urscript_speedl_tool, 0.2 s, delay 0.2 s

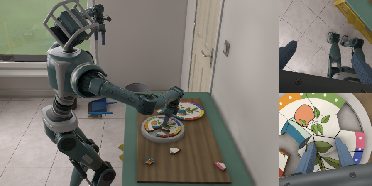R 169 973 1496, -23 97 10, 40 0 92, 38. L -259 634 1956, 1 100 -1, 50 -1 -87, 110. Base. Camera 1033, 1 47 89, 100 -1 0

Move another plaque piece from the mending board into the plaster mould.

speedl(in_tool([0.004, 0.000, -0.014, 0.00, 0.00, 0.00]), a=5) # right
rq_move(133) # right
speedl(in_tool([0.000, 0.000, 0.000, 0.00, 0.00, 0.00]), a=5) # left
rq_move(0) # left
set_base([0.000, 0.000, 0.00])
